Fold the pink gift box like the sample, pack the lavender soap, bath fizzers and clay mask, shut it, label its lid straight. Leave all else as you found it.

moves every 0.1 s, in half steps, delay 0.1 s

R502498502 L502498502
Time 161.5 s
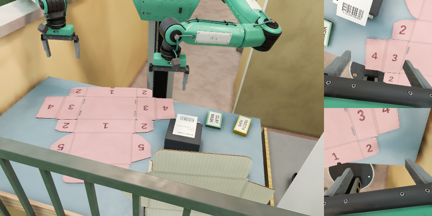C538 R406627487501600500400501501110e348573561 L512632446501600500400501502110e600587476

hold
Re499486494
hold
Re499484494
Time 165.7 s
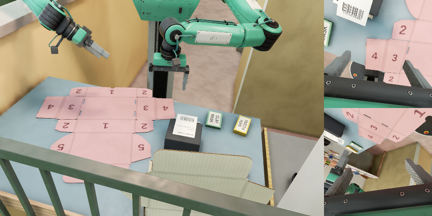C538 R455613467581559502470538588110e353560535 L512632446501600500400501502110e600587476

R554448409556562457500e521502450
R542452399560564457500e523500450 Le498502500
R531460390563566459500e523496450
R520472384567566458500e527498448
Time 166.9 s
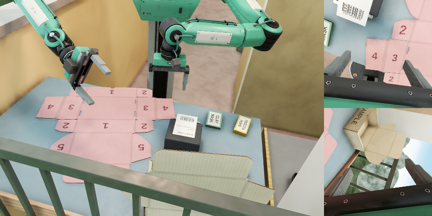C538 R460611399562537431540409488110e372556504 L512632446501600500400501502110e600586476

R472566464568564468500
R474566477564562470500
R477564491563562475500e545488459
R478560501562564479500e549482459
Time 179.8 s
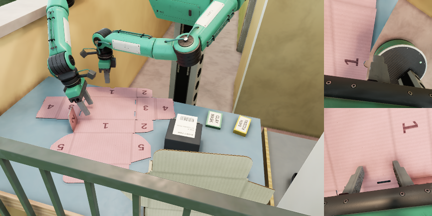C538 R437666451535594502506500400060e398576533 L445666504500600500495500600000e531603468

hold
hold
R502498500
R502496498500500502500 L504498499
hold
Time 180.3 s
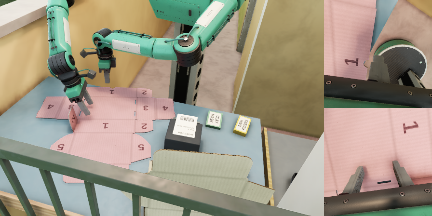C538 R437666451535594502506500400060e399576533 L445666504500600500495500600000e531603468

R504498499
hold
R502498502
R502500502 L504500501
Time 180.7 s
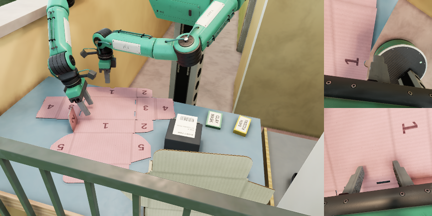C538 R437666450534594502506501400060e399576532 L445666504500600500495500600000e531603468

R508512503 L514512498
R512524502 L520522495
R510530501e515518490 L516524496
R506528501e513516492 L509520495
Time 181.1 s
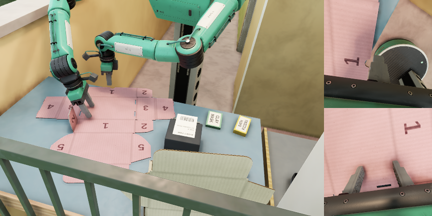C538 R438669450534594502505500400060e400578532 L447670503500600500495500600000e533605467

R505526503e510518497 L504512487
Re508518497 L501502480
L502488484
L500476488
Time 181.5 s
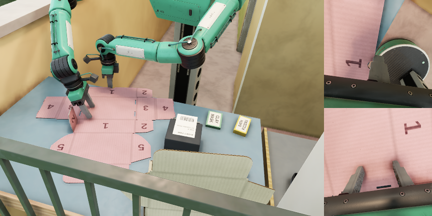C538 R438669450534594502505500400060e401578531 L448671501500600501495499600000e534605467

L500464484
L501454478e501470482
L502450469498500500500
L503452465
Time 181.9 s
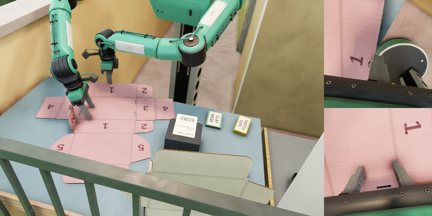C538 R438669450534594502505500400060e401578531 L448662498501600501496499600000e535600464

L502458459
L503466453
R505526505 L502474447
L504482443
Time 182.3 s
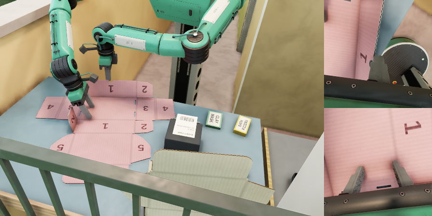C538 R438669450534594502505500400060e401578531 L449654490501600501496499600000e537596460

L504492441
L506502443
L506508443
L506512445
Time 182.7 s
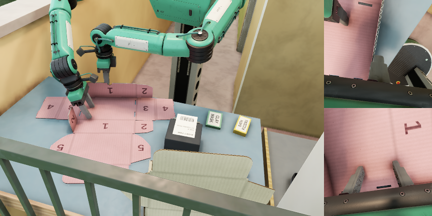C538 R438669450534594502505500400060e401578531 L449653479500600501496499600000e540594458

L506522443
L505522449500500500540
L498490486499500504540e503488493
L488452528497500510540
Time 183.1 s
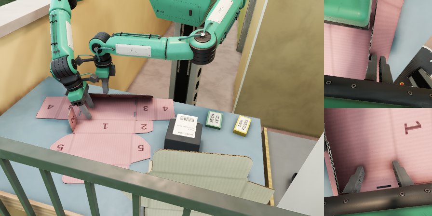C538 R438669450534594502505500400060e401578531 L449655471499600501496499600028e541594457

L484454557497500521540
L483486567498500529540
L488530544499498533523
L494562517499498533470
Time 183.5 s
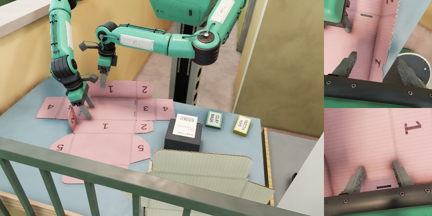C538 R438669450534594502505500400060e401578531 L446652483480598499495500600090e546597456

L498576498499500533500
L498572486498502531460
L499548482499500520460
L501522482499500508470
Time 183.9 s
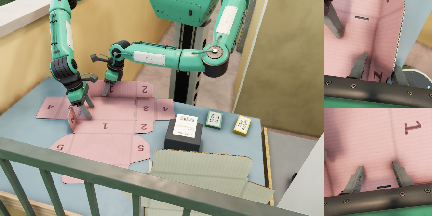C538 R438669450534594502505500400060e401578531 L445666482460592499496499600025e556608457

L502508486
L501504494
hold
hold
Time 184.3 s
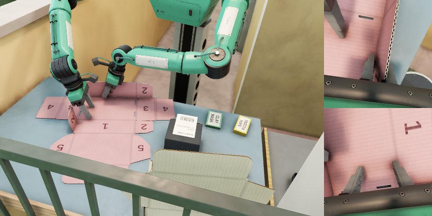C538 R438669450534594502505500400060e401578531 L445668480459591499496500600016e557609457

L500500500500500500484
hold
hold
hold
L499510504e496500501
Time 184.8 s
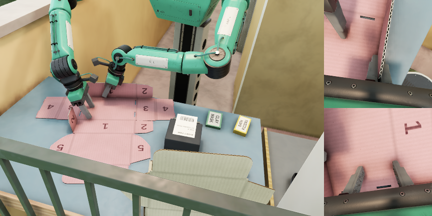C538 R438669450534594502505500400060e401578531 L445668479459591498496500600003e557608457

L501526504
L501534504
hold
hold
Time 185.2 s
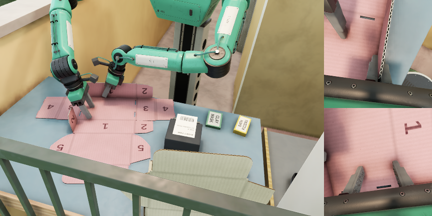C538 R438670450534594502505500400060e401578531 L445668479459591497496501600003e557608457

R505502505
R501476510
R477446526499500506500e468456527
R448428544498500514500e454430543
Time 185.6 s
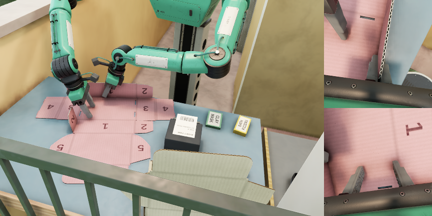C538 R438666451533594503506501400060e397574534 L445668479459591498496500600003e557608457

R433430556499500518500e453430551
R430438559499500520500e456440557
R426448561499500522500e458448561
R426464561499500522500e468458555
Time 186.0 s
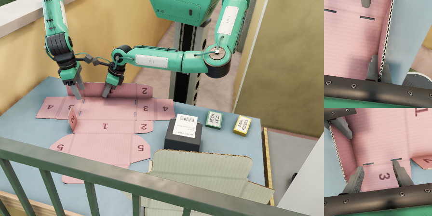C538 R424652464518598501505500400060e387560547 L445668479459591498496501600003e557608457

R442508547501500518500e483480533
R467552523502500512500
R491554481
R512534446501500496500
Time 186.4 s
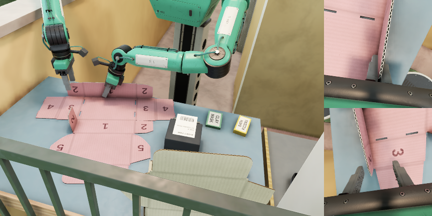C538 R413656471507600501505500400060e386560549 L445668479459591497496501600003e557608457

R533516435500500488500
R550506440499500480500
R566502464501500476500e522528471
R576500493500500474500e509520491
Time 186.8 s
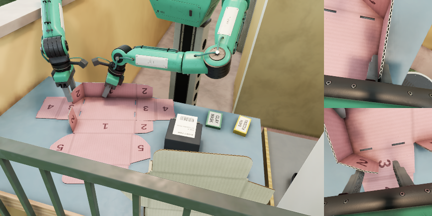C538 R421659459518598501505501400060e392567540 L445668479459591498496500600003e557608457

R572500524501500476500e495516509
R554500541501502480520e485512524
R507492503501502492500
R461482455503500504500
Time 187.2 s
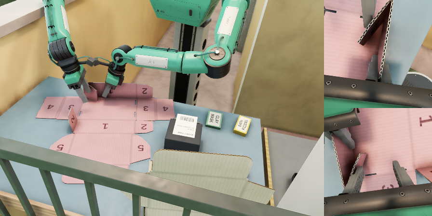C538 R434658463533594502505500400073e390569542 L445668479459591498496501600003e557608457

R453460440505500518500
R468442444506498529530e538452444
R482454434507498531500e558458427
R494480416506500529500e582486411
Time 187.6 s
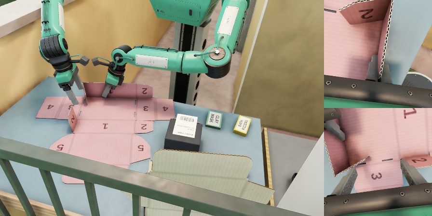C538 R426649450519598506506505400110e399562530 L445668479459591498496501600003e557608457

R501506409504500528500e596512409
R502528419501498524500e596532421
R501560453500498514500e571550449
R499580490e539556476
